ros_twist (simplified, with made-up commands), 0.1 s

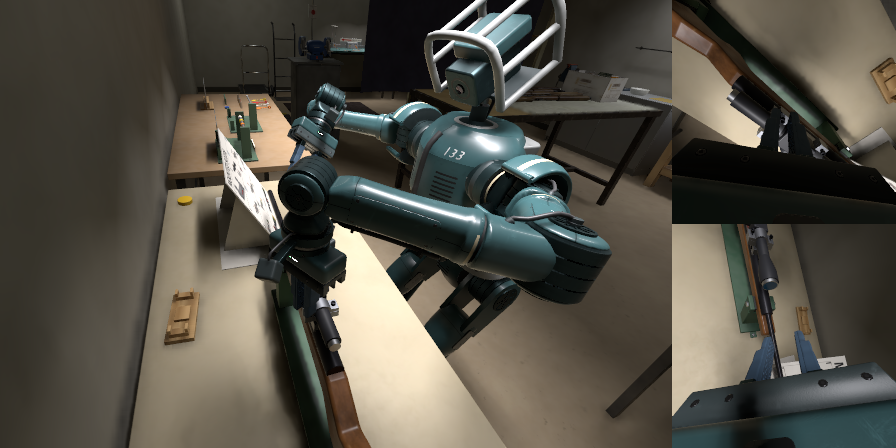R 448 -64 297, 51 51 -69, 81 -2 59, 30. L 523 278 237, 1 0 -100, 49 -87 1, 12. Base. Camera 622 625 629, -31 -77 -55, -94 33 7

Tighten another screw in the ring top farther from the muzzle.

right_twist: {linear: {x: 0.000, y: 0.000, z: 0.000}, angular: {x: 0.00, y: 0.00, z: 0.00}}
right_gripper: {position: 0.030}
left_twist: {linear: {x: 0.002, y: -0.010, z: 0.000}, angular: {x: -0.09, y: 0.00, z: -1.31}}
left_gripper: {position: 0.000}
cmd_vel: {linear: {x: 0.000, y: 0.000}, angular: {z: 0.00}}
